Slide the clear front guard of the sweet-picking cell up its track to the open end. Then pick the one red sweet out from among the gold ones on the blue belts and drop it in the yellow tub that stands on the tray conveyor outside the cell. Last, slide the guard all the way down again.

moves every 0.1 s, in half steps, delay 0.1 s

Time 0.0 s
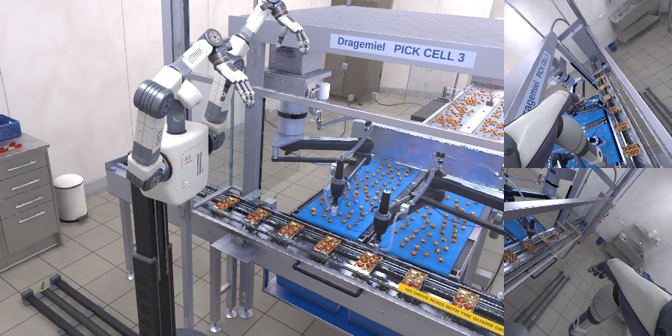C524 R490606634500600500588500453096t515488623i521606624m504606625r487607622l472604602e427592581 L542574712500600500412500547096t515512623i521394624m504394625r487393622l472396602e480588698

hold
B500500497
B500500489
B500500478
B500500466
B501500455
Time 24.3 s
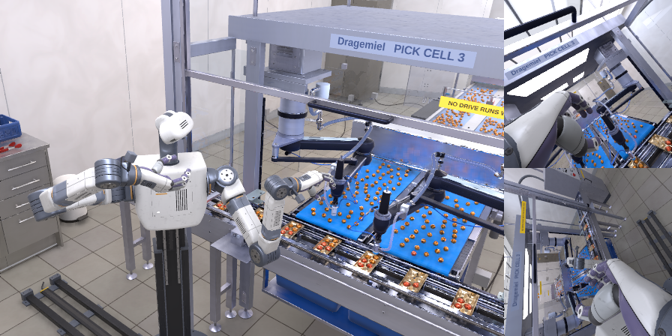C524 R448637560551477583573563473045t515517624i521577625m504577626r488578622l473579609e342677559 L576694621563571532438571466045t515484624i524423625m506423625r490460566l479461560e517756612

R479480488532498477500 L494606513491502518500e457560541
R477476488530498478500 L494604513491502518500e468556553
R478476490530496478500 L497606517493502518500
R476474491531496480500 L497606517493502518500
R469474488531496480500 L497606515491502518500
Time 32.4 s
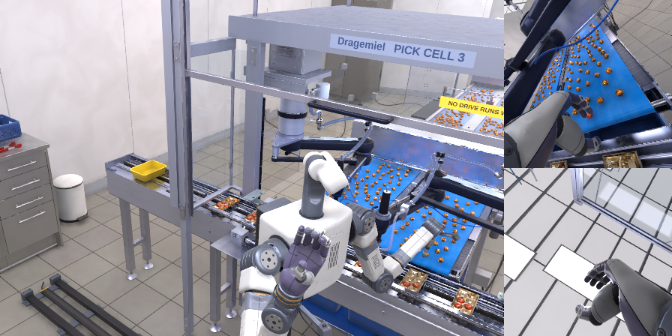C524 R529620424486424437555441559045t515517624i521577625m504577626r488577622l473579609e507750455 L707785671495600507464505407045t515484624i524423625m506423625r490460566l479461560e637777609

R421560471529482500500e482538532 L504514562496492503500
R423564472529480502500 L503512548496494503500
R430564475529480504500 L502508532498494502500
R443558481525482505500 L502504518
R460546485519486502500
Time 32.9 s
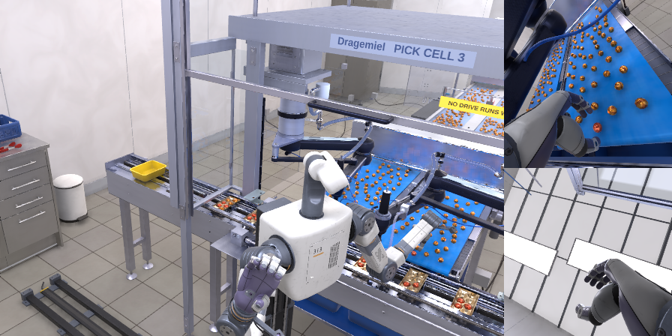C524 R509637416500443418547427550045t515517624i521577625m504577626r488577622l473579609e498759465 L709789686490599502471500404045t515484624i524423625m506423625r490460566l479461560e642772618

R480524492510492500500
R495508495
hold
hold
L493524504t500495500i500504500m500504500
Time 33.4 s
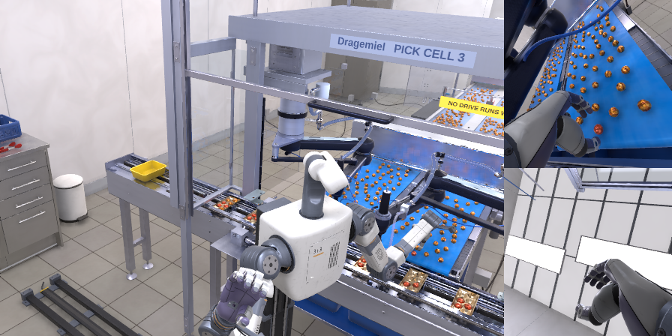C524 R504643414507451413544423547045t515517624i521577625m504577626r488577622l473579609e494762469 L709789687490599503472500404045t515484624i524423625m506423625r490460566l479461560e642771619

L487548509500500502500t501491499i499504500m500504499r500500499l500500499
L485556509t500496500i500504500m500504500r499500500l500501500
L489544508t501489498i499505499m500506499r500500499l500500499
L491534506t499501500i501500500m500499500r500500501l500500501
L495522505i500499500m500499500
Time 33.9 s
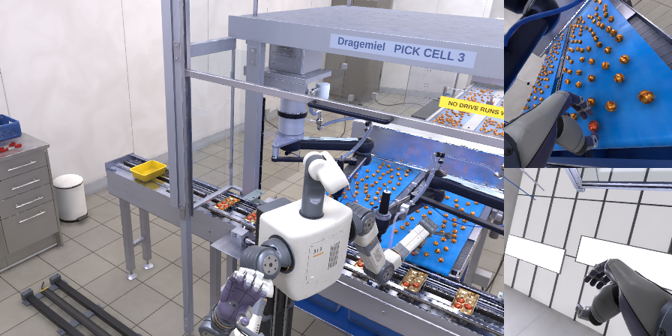C524 R504643414507451413544423547045t515517624i521577625m504577626r488577622l473579609e494762469 L706799689489599503472500404033t516476624i524428625m506428625r490460566l479461559e639774618

L496512503
Lt500503501
hold
hold
Lt500494500i500504501m500504501
Li500504500
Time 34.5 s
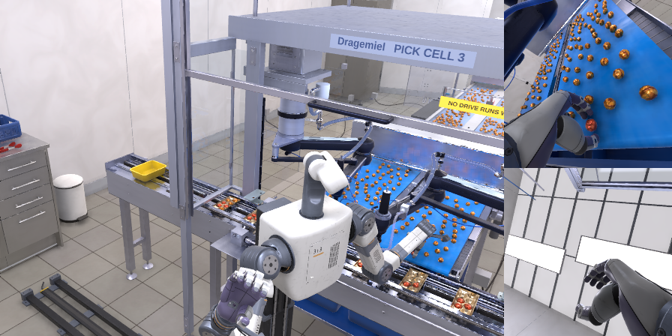C524 R504643414507451413544423547045t515517624i521577625m504577626r488577622l473579609e494762468 L706802689489599503472500404036t515479625i524428625m506427625r490460567l479461560e638774617

Lt500494500i500505500m500505500
Lt500495500i500506500m500506500
Lt500495500m500506500
Lt500495500i500505500m500505500
Lt500500499i500506500m500506500
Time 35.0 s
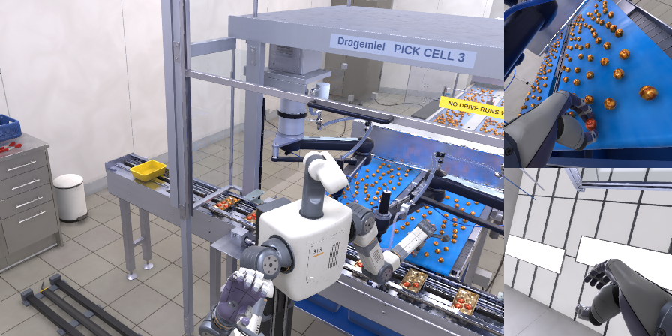C524 R504643414507451413544423547045t515517624i521577625m504577626r488577622l473579609e494762468 L706802689489599503472500404020t515470625i524435626m506436626r490460567l479461560e638774617

Lt500497499i500502499m500502499r500500499l500500499
Lt501491498i499503499m500503498r500500497l500500497
Lt501489498l501500497
L500492498m500503499r500500497
L503474495t500493498i500504499r500500497l501499497
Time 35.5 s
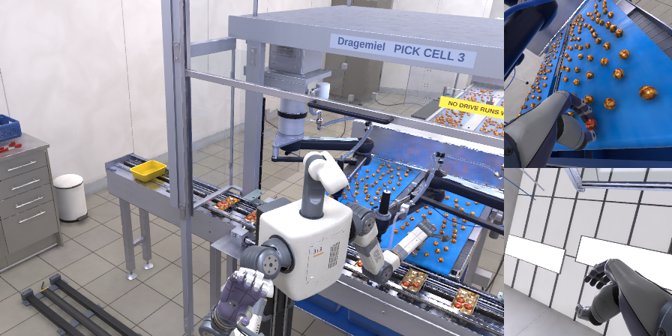C524 R504643414507451413544423547045t515517624i521577625m504577626r488577622l473579609e494762468 L706802689489599503472500404018t515469625i523436626m506437625r490460564l479461557e638774617

L507452482502500498500r500500497
L513434461505498497500m500504498r500500497
L515438434509496494500r500500497l500500498
L517456409515496491500
L512478396516496489500e474524440
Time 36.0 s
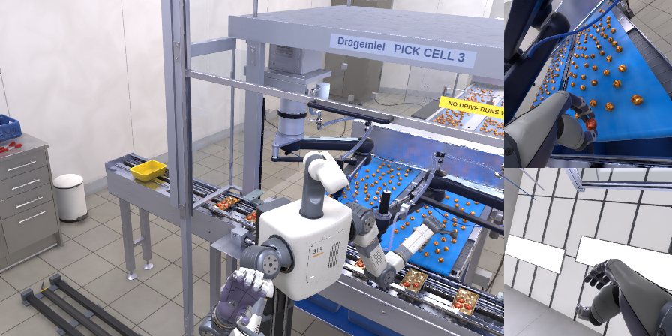C524 R504643414507451413544423547045t515517624i521577625m504577626r488577622l473579609e494762468 L709788676494599510474508404017t515469624i524437626m507437625r490460559l479460554e639776610

L507484393518498486500r500499499l500499499
L503486393518500486500
L499486392518502486500
L493488391518506486500r499499499
L483488393520510486500e433520452
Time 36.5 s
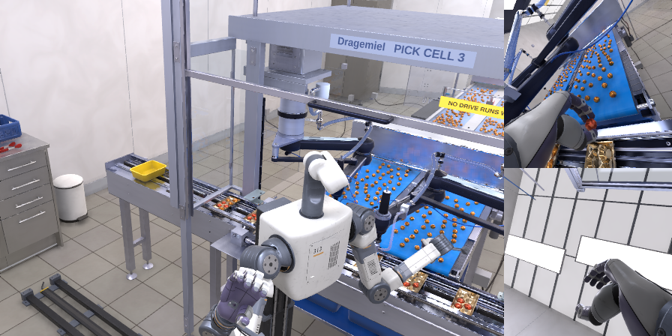C524 R504643414507451413544423547045t515517624i521577625m504577626r488577622l473579609e494762469 L709784649507596526475527407017t515469624i524437626m507437625r490459558l479459553e628782594

L473490395520516486500e419520463
L464492399520520488500e406518490
Re505500497 L455494407520524488500e399514536
L447496419518528490500e401506579
L441500430516530491500e406496602
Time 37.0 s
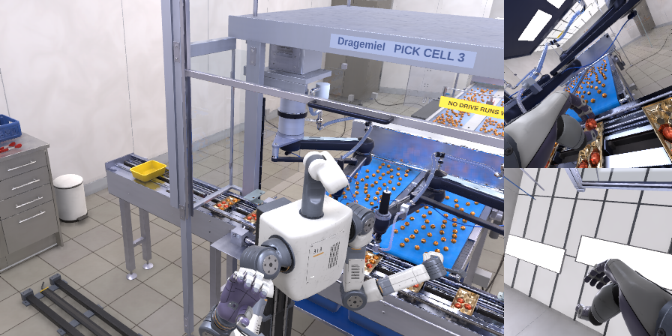C524 R504643414507451413544423547045t515517624i521577625m504577626r488577622l473579609e494762469 L701781626523589539465545418017t515469624i524437626m507437625r490459558l478459553e609785592

L440504443515532493500e417484606
L437504451515532495500e426472609
L437504458514532497500e439460612
L440506465514530497500e452454609
L450506475510526498500e472458593
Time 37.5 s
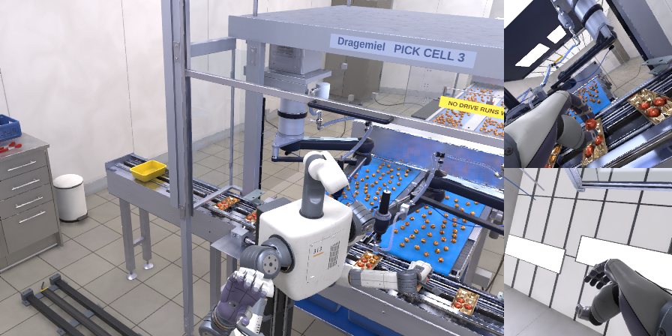C524 R504643414507451413544423547045t515517624i521577625m504577626r488577622l473579609e494762468 L685781612540581542448558438017t515469624i524437626m507437625r490459558l478459553e588780619

L467504486506518499500e487468566
L487502494
Lt501492498m499503499r500499499
L502502500500500502500
hold
